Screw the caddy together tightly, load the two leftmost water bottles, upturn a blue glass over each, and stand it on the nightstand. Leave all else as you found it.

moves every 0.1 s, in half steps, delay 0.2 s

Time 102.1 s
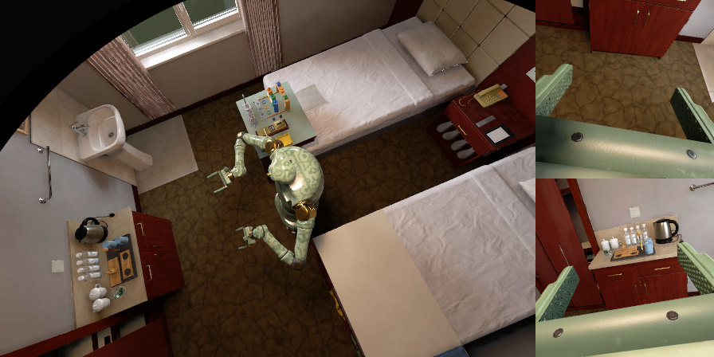C571 R360853359412495453453500588110e408869455 L403890270417553481478500597110e504868235

B533500500
B532500500
B532499500
B532500500
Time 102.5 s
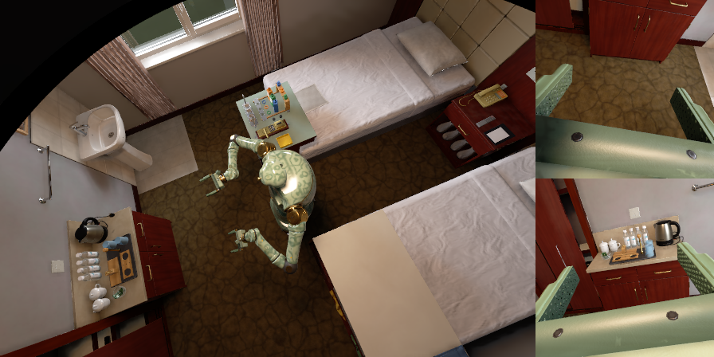C571 R348853354412495453453500588110e396869450 L390890265417553481478500597110e491868230

B532500500
B532500500
B532499500
B531499500
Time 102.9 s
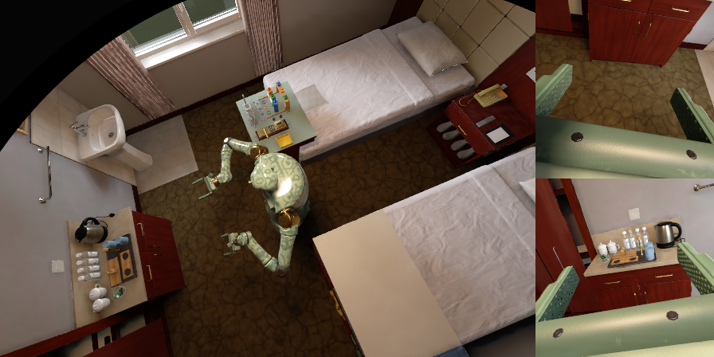C571 R335853348412495453453500588110e383869445 L378890260417553481478500597110e479868225

B531500500
B531500500
B530500500
B529500501
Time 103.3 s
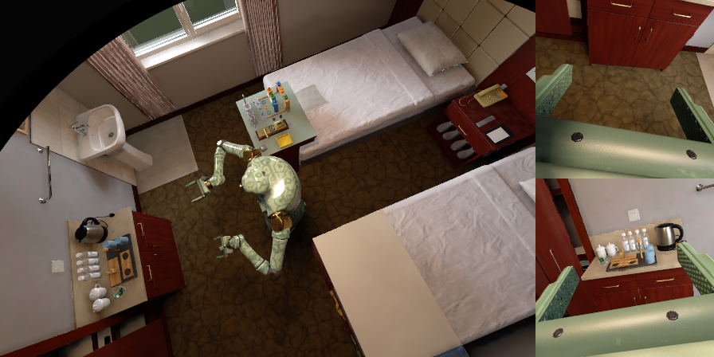C571 R323853344412495453453500588110e371869440 L366890255417553481478500597110e467868220

B529500500
B529499500
B529499500
B528500500
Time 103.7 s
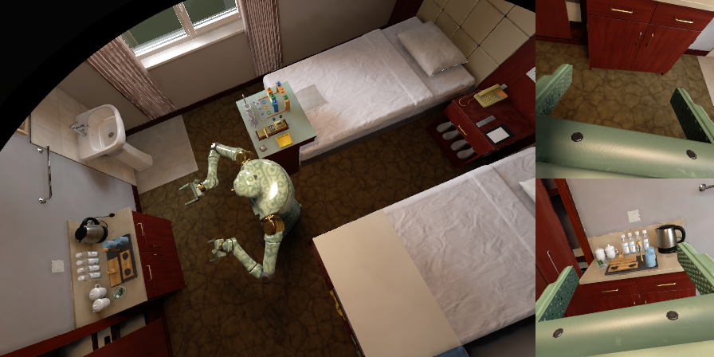C571 R312853339412495453453500588110e360869436 L355890251417553481478500597110e456868216

B529500500
B528500500
B527500500
B527500500
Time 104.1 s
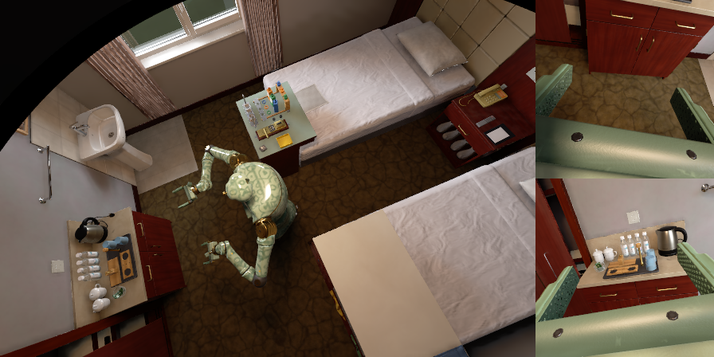C571 R301853334412495453453500588110e349869431 L344890246417553481478500597110e445868211

B526499500
B525499500
B525500500
B525500500
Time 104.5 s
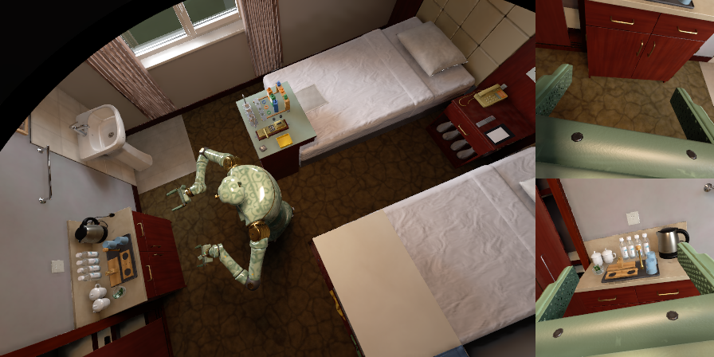C571 R291853330412495453453500588110e339869427 L334890242417553481478500597110e435868207

B524500500
B524500500
B524500500
B523500500
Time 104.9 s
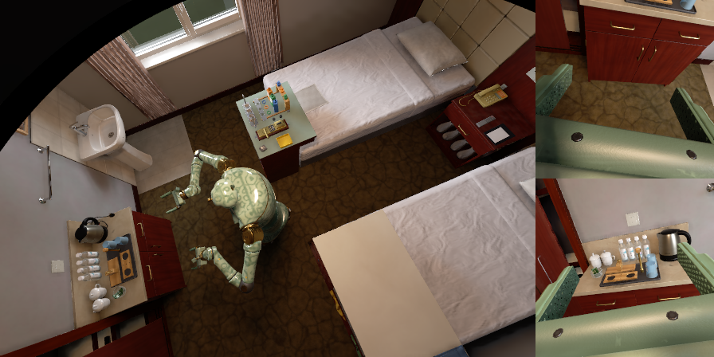C571 R282853327412495453453500588110e330869423 L325890238417553481478500597110e426868203

B522500500
B521500500
B521499500
B521499500
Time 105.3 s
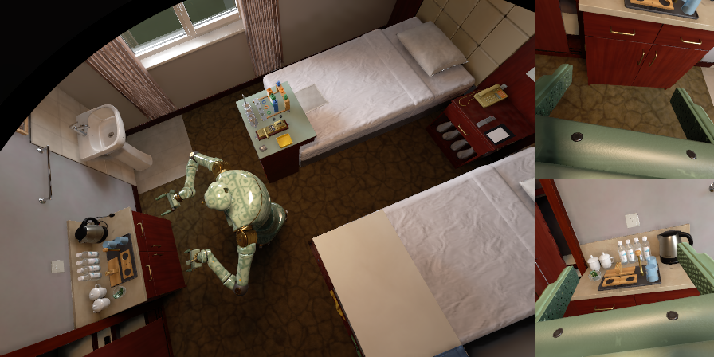C571 R273853323412495453453500588110e321869419 L316890234417553481478500597110e417868200

B520500500
B519500500
B519500500
B518500501
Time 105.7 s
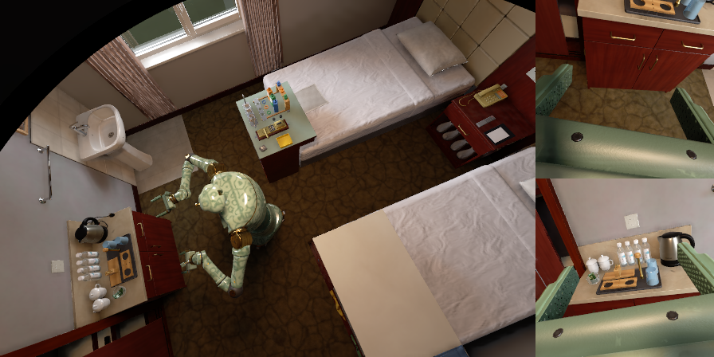C571 R265853320412495453453500588110e313869416 L308890231417553481478500597110e409868196

B518500500
B517500500
B516500500
B515500500
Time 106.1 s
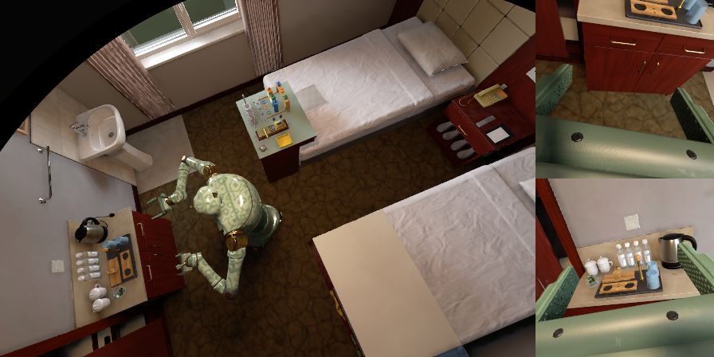C571 R258853317412495453453500588110e306869413 L301890229417553481478500597110e402868194

B515500500
B515500500
B514499500
B513499500
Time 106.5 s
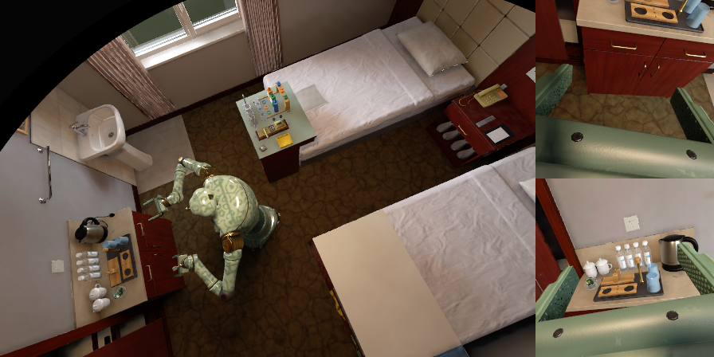C571 R253853314412495453453500588110e301869411 L296890226417553481478500597110e397868191

B512500500
B511500500
B511500500
B511500500
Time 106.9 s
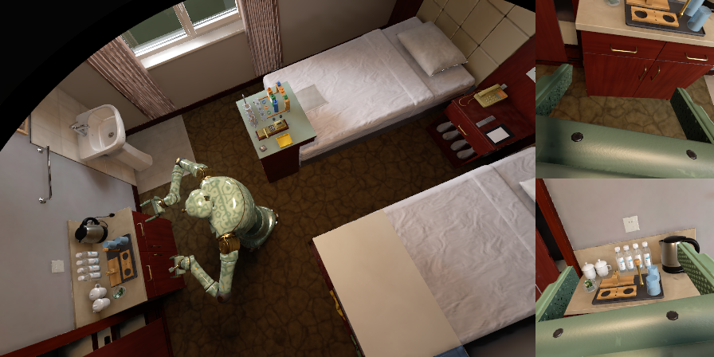C571 R248853313412495453453500588110e296869409 L291890224417553481478500597110e392868189

B510500500
B509500500
B508500500
B507500500
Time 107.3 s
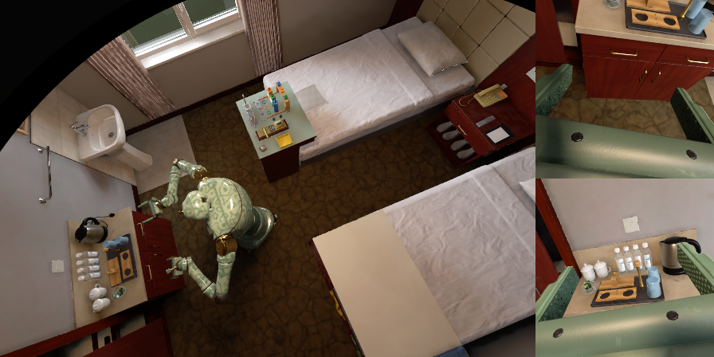C571 R244853311412495453453500588110e292869408 L287890223417553481478500597110e388868188

B507500500
B506500500
B506500500
B505500500
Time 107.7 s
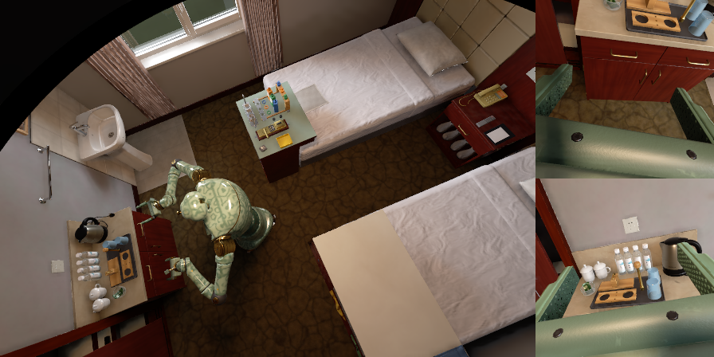C571 R241853310412495453453500588110e289869406 L284890222417553481478500597110e385868187

B504500500
B503500500
B503500500
hold
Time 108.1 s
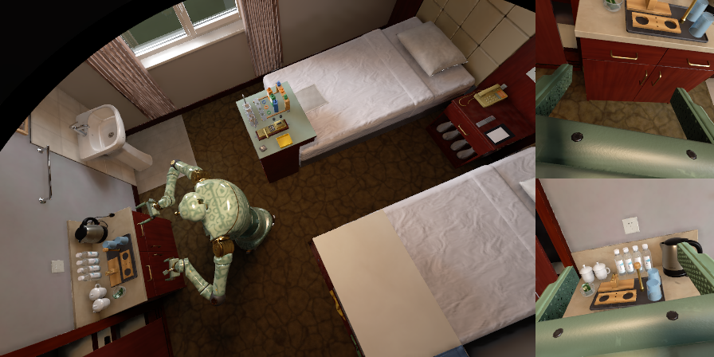C571 R240853309412495453453500588110e288869406 L283890221417553481478500597110e384868186

B501500500
hold
hold
hold
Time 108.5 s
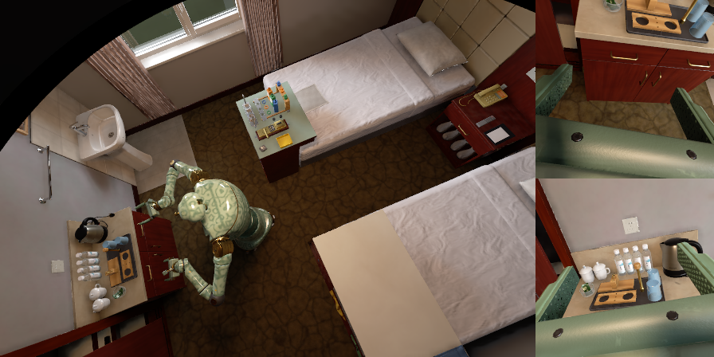C571 R239853309412495453453500588110e287869405 L282890221417553481478500597110e383868186

hold
B501500500
B502500500
B504500500
B506500500
B507500500
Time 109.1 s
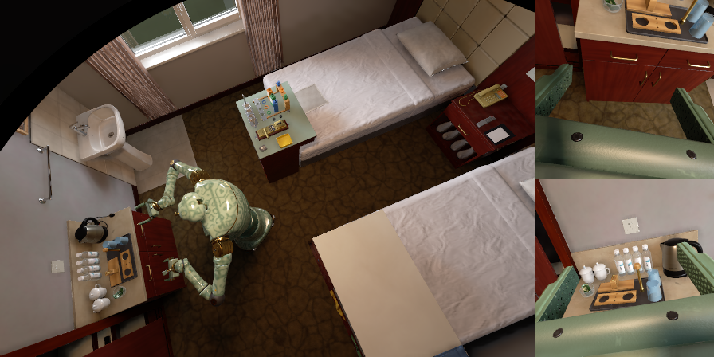C571 R239853309412495453453500588110e286869405 L281890220417553481478500597110e382868185

B509500500
B511500500
B512501500
B514501501
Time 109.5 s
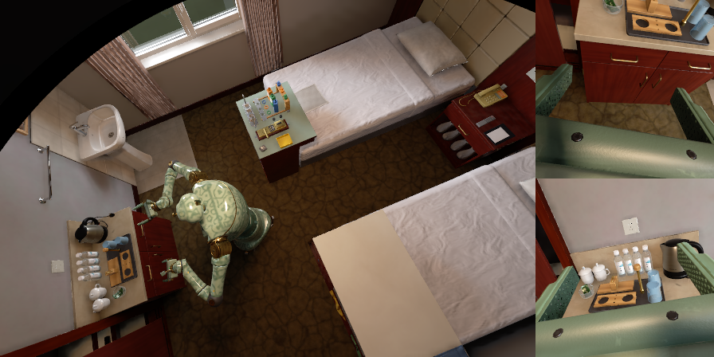C571 R235853307412495453453500588110e283869404 L278890219417553481478500597110e379868184

B515500501
B517500500
B518500500
B520501500
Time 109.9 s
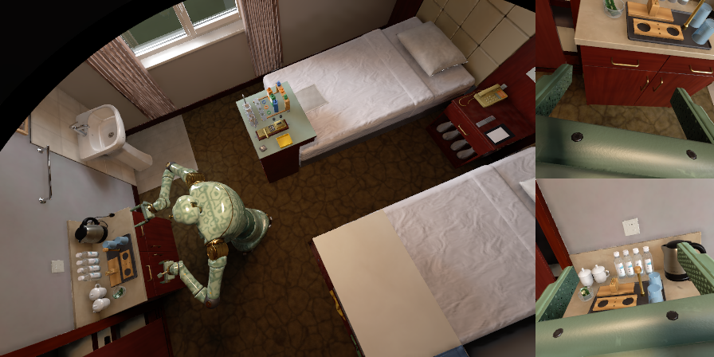C571 R230853304412495453453500588110e277869401 L273890216417553481477500597110e374868181

B521501501
B523501500
B524500500
B525500500
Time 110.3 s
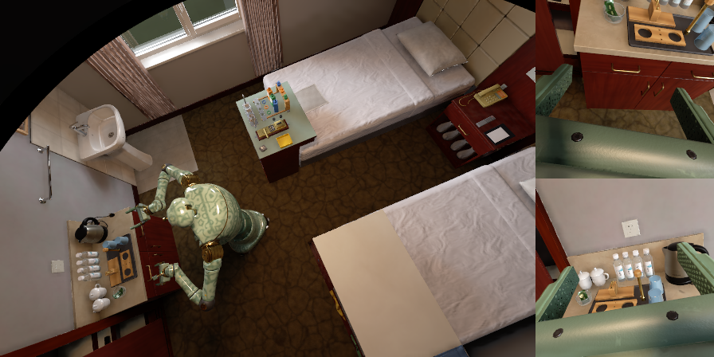C571 R222853300412495453452500588110e269869397 L265890212417553481477500597110e366868178

B526500501
B527501501
B528501500
B529501500
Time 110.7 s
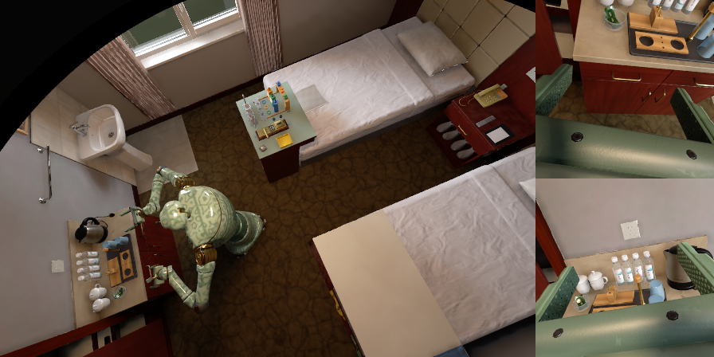C571 R212853296412495452452500588110e259869393 L255890208417553481477500597110e356868173

B530500500
B531500501
B531501501
B532501501
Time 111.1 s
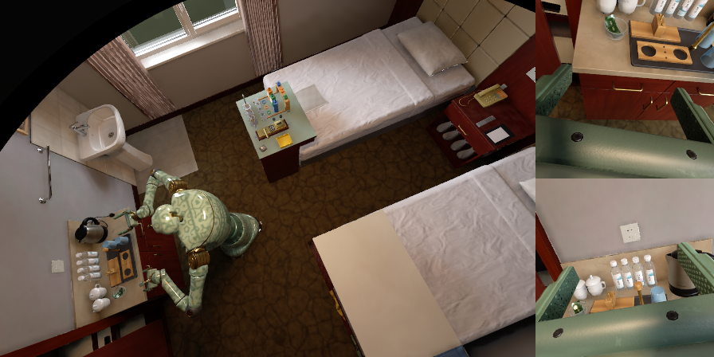C571 R200853291412495452452500588110e248869388 L244890203418553481477500597110e345868168

B533501500
B533500500
B532501500
B533501501
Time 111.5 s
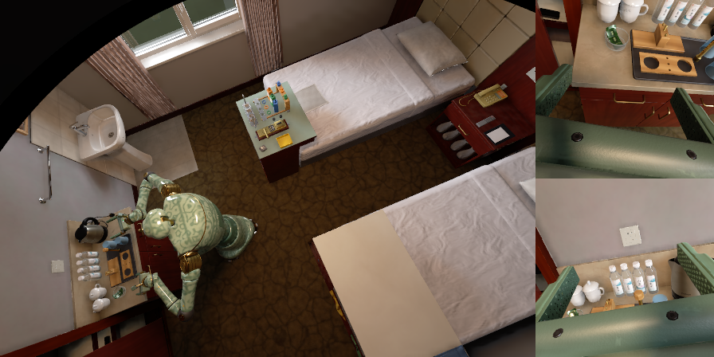C571 R188853285412495452452500588110e236869382 L232890197418553480477500597110e333868163

B534501501
B534500501
B533501500
B532501500
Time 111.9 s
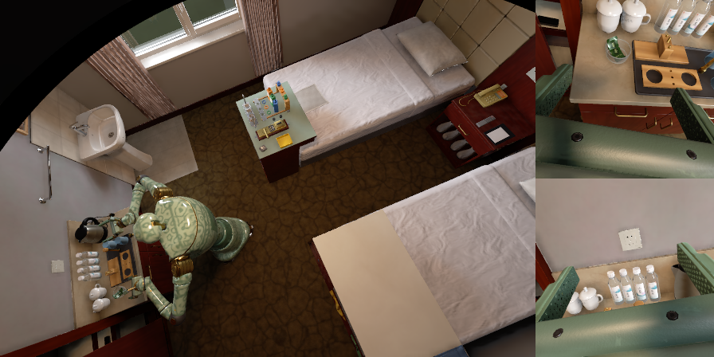C571 R175853279412495452452500588110e223869376 L219890191418553480477500597110e321868157

B533501500
B533500501
B532500501
B531501501
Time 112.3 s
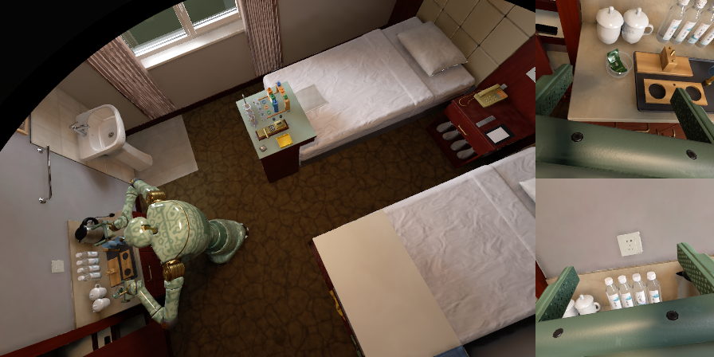C571 R163853273412495452452500588110e210869370 L207890185418553480477500597110e308868151

B531501500
B530501500
B530501501
B529501501
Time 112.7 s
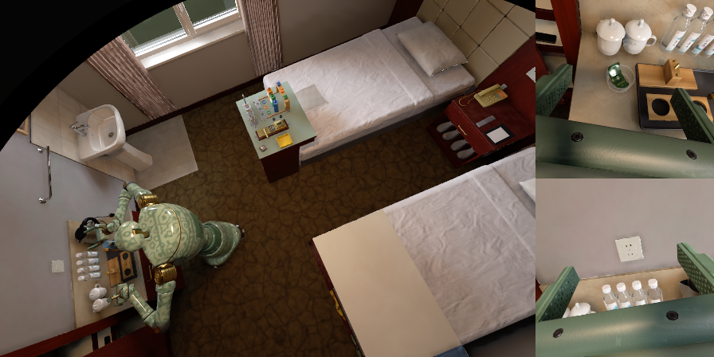C571 R152853267413495452452500588110e199869365 L195890180418553480477500597110e297868146

B528500500
B526500500
B525500500
B525501501
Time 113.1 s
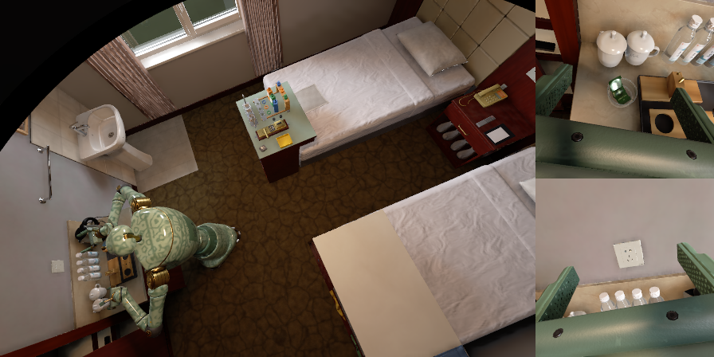C571 R141853263413495452452500588110e188869360 L185890175418553480476500597110e286868141

B524501501
B522501501
B521500500
B519500500
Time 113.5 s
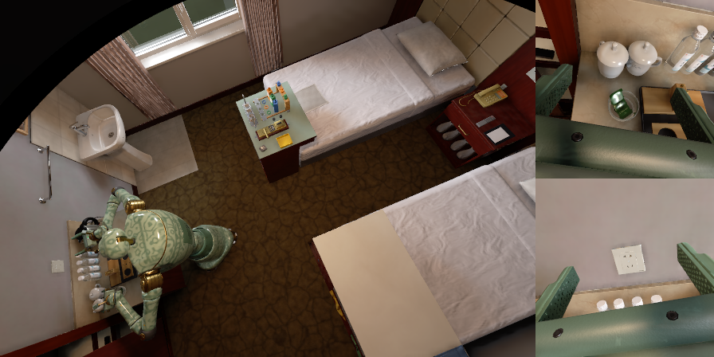C571 R132853258413495452451500587110e179869355 L176890170418553480476500597110e278868137

B518500500
B516500500
B515501500
B513501500
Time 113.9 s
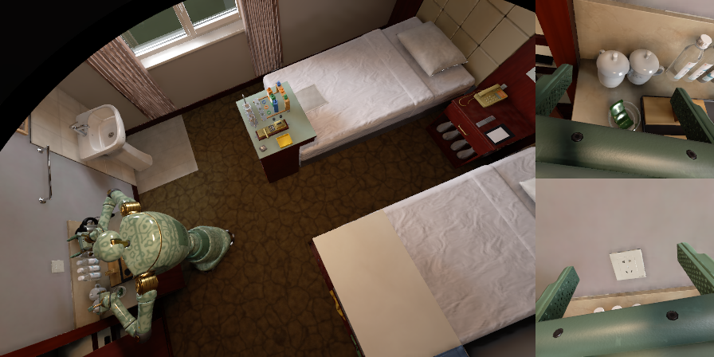C571 R125853255413495452451500587110e172869352 L169890167418553480476500597110e271868134

B511500500
B510500500
B508500500
B507500500
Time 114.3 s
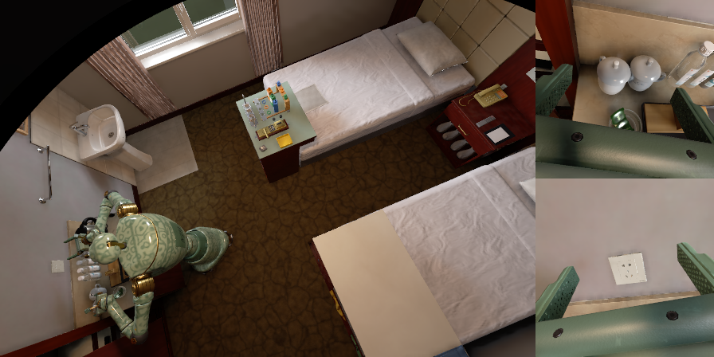C571 R121853253413495452451500587110e167869350 L165890165418553480476500597110e266868132

B505500501
hold
hold
hold
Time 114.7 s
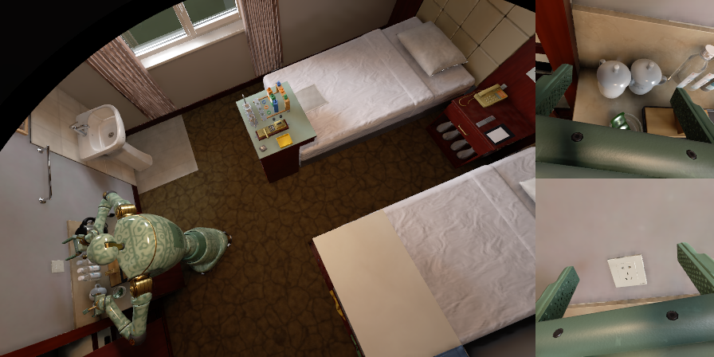C571 R118853252413495451451500587110e165869349 L163890164418553480476500597110e265868131

hold
hold
R513518495504494495500 L503508512499510502477
R530540493510488489500 L507518526501520503500
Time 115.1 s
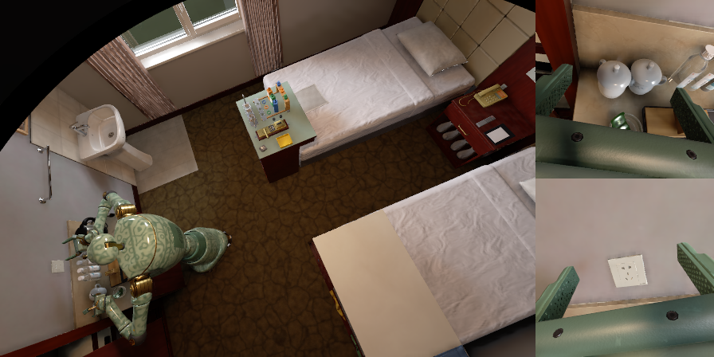C571 R119853252413495451451500587110e165869349 L163890164418553480476500597110e265868131

R550564489514482485500 L511526537502528505500
R563580484519478480500 L512532544502534505500
R567590482520476477500 L511532546502538505500
R569592482520474477500 L513534546502538505500
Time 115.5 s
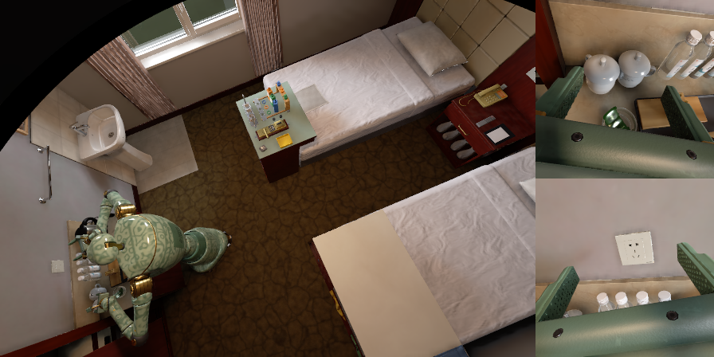C571 R128865249419508442441498581110e168869352 L165895171414551496494499600087e270868130

R571590483520472477500 L515532547501538507500
R571590486522474477500 L515534547501538507500
R570588485522474477500 L515534547502538505500
R565584485519476478500 L516532545502538505500
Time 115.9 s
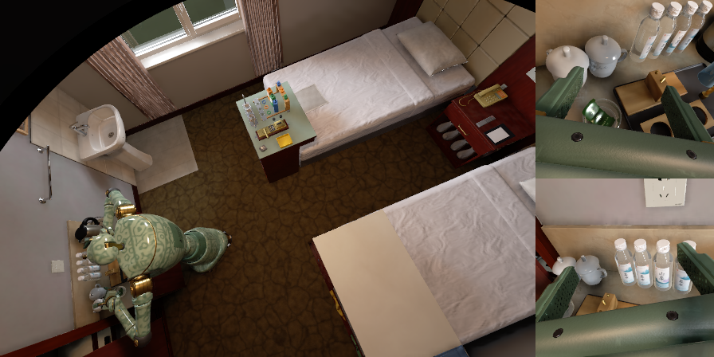C571 R142884246434530431427497569110e170870355 L167902181414547520522499598087e274867130

R552568490515480483500 L516534545500538504500
R537546493511486487500 L516536545498538504500
R519522498 L515536543497538501500
R507508499 L512536539496536498500
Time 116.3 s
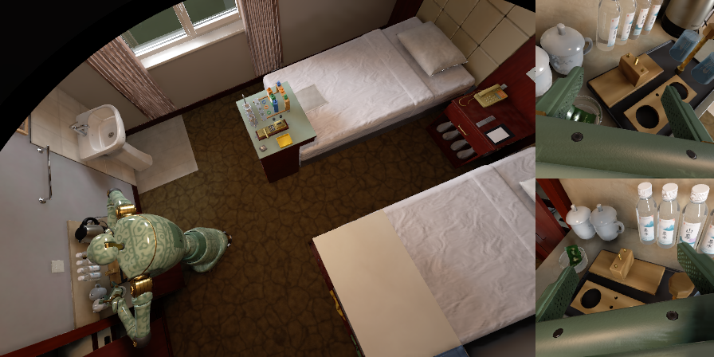C571 R153899244449546427418500557110e170872355 L170909190421544542547500588087e272865129

L510538534494536495500
L509542531490536493500
L506542523487534489500
L506544519484532488500e404432522
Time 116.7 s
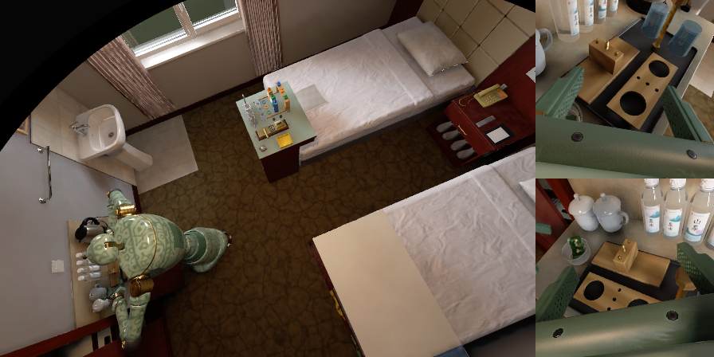C571 R154900243450547427418500557110e170872354 L172917198435548559568502573087e258854128

L506542514482530487500e409440531
L506544514481530484500e414450538
L505540512481530484500
L504538511482530487500
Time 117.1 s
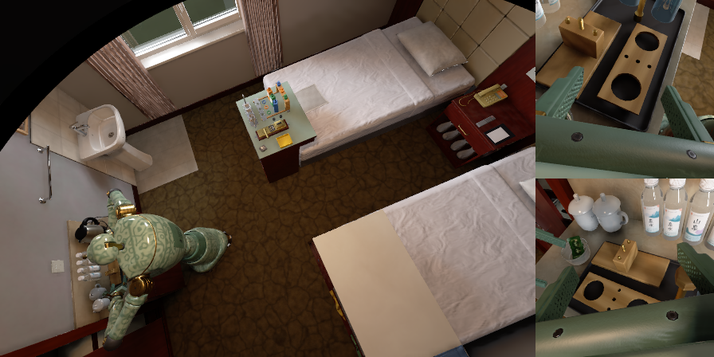C571 R154900243450547427418500557110e170872354 L173926201454560566583502556087e239842134

L503532508486524488500
L502524505488518492500e460490532
L503514504494510495500
hold
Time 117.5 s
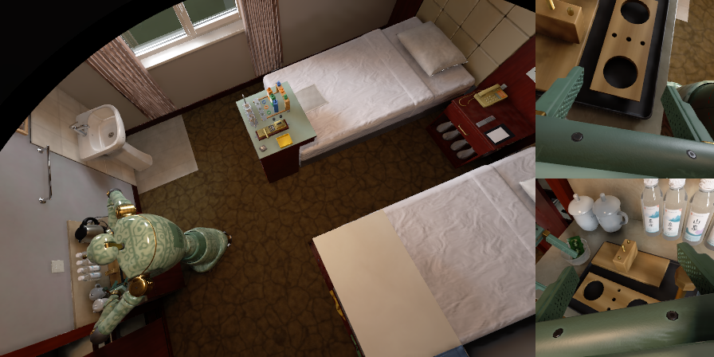C571 R154900244450547427418500557110e170872354 L174933203471570566592500540087e226837143

hold
hold
hold
L494510513
L486524524499502502500
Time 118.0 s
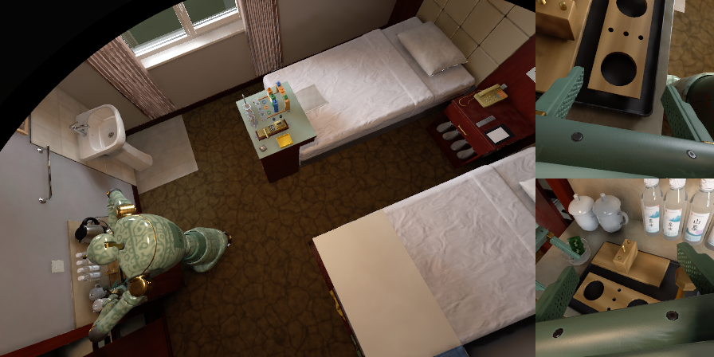C571 R154900244450546427418500557110e170872354 L174934203473571565592500539087e225837143

L481534531
L480536532
L482540531
L485542531
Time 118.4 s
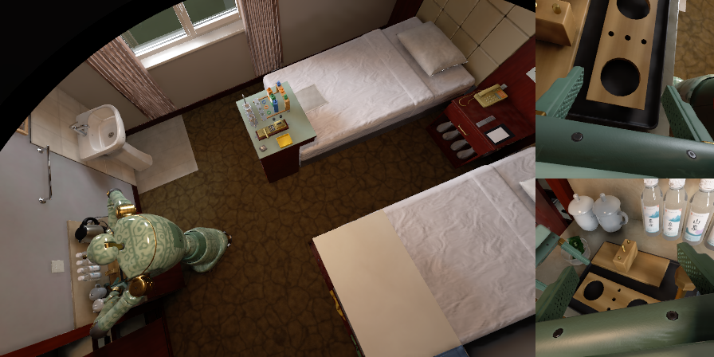C571 R154900244450547427418500557110e170872354 L170940209473571565593500537087e221843148

L489536526
L492528521
L497516512
hold
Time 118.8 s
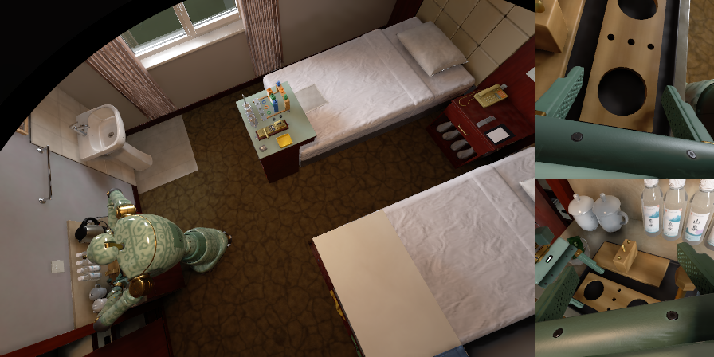C571 R154900244450547427418500557110e170872354 L168948214473571566593500538087e218851152

L500500500
hold
L500500500498502499481
hold
L501498498500500500500
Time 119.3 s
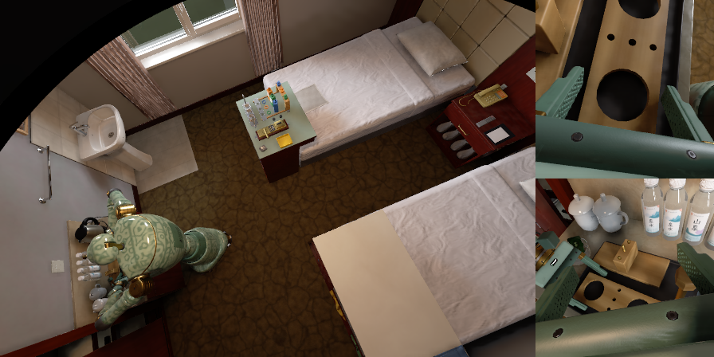C571 R154900243450546427418500557110e170872354 L167949215473571565593500538084e218852153

hold
L502494501
L500472500
L495444497
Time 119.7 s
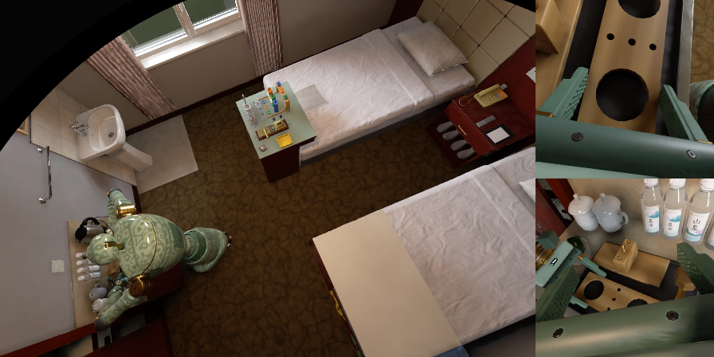C571 R154900243450547427418500557110e170872354 L167949214474571565593500537079e218851153

L489416495
L484406492
L464424478
L442454465
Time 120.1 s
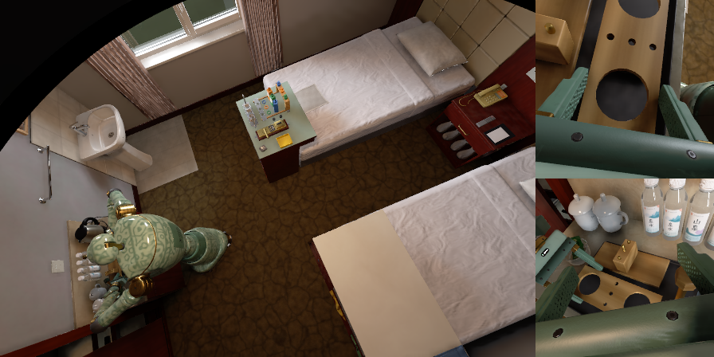C571 R154900243450546427418500557110e170872354 L166936214473571565593501538079e218838151

L420480454e484508519
L412496448e488536516
L427502453e492546512
L448502466499498502500e492538512
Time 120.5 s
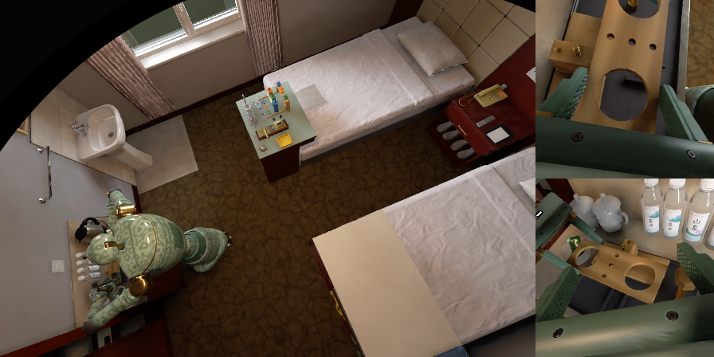C571 R154900244450547427418500557110e170872354 L153928206474571566593500537079e215838155

L471502481
hold
hold
hold
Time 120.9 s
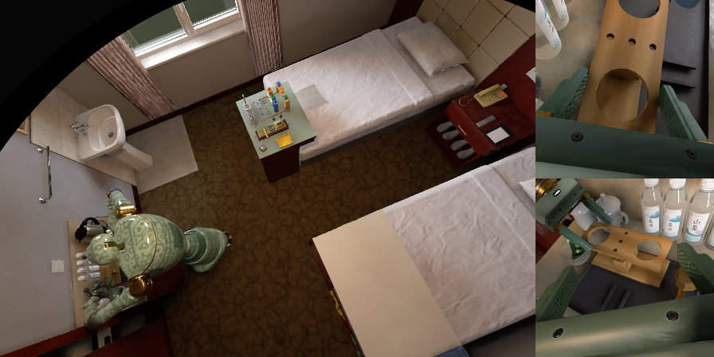C571 R154900243450547427418500557110e170872354 L143928200473571565593500537079e213843157

hold
L503502499500498500500
L503508499
L503510499e505516494
L500510500500498500500e505518494
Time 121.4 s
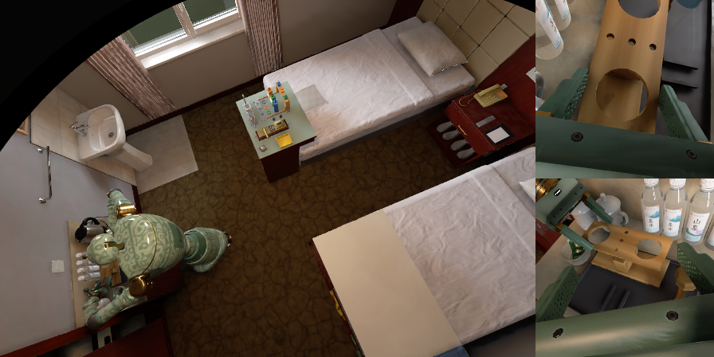C571 R154900244450547427418500557110e170872354 L143929200473571565592501538079e214843156

R500498500 L500510500e504516495
L500508500e504514497
L503510499e504514497
L500510500e503514499
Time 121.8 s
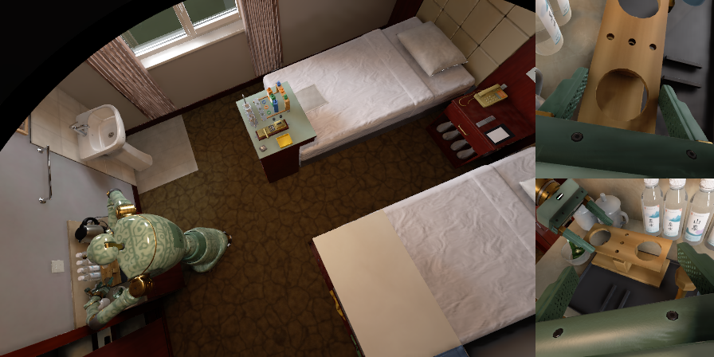C571 R154900243450547427418500557110e170872354 L143931200472571564592500539079e215847155

L500510500e502516501
L502510501e503516499
L502508501e503514499
L502510501e503514499
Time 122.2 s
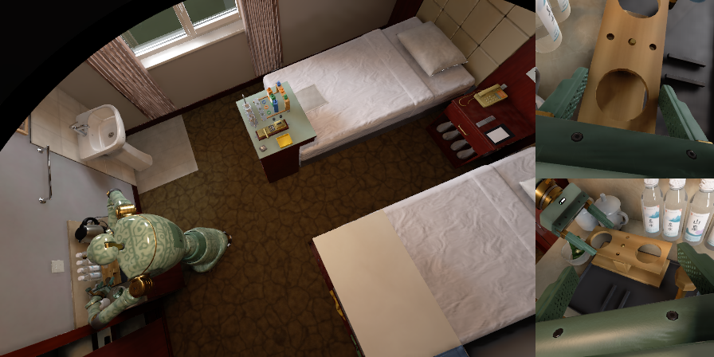C571 R154900243450546427418500557110e170872354 L143933200472571564592500539079e215850155

L500508500
L500510500
hold
hold
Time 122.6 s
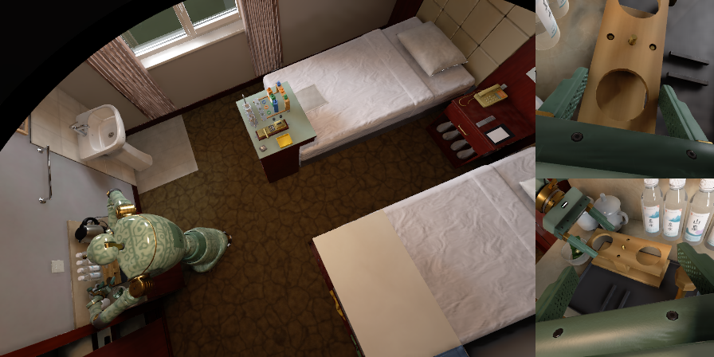C571 R154900243450547427418500557110e170872354 L143935200472571564592500539079e215852156

hold
R497502501510494498460 L501500498500500500510
R494506504521486494460 L500500500500500500507
R489508504528482493460
